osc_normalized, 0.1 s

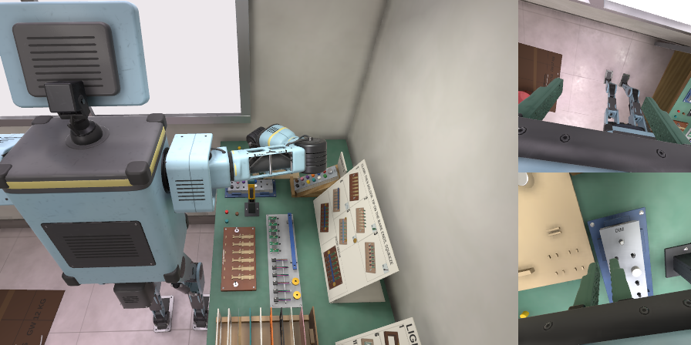R 307 -443 68, 0 -6 -100, -100 1 0, 16. L 418 261 475, 0 0 -100, 0 -100 0, 110. Base. Camera -574 -401 1146, 63 -2 -77, -3 -100 0

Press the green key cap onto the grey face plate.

[0.054, -0.130, 0.003, -0.027, -0.005, 0.000, 0.71, 0.000, 0.000, 0.000, 0.000, 0.000, 0.000, -1.00, 0.000, 0.000, 0.000]
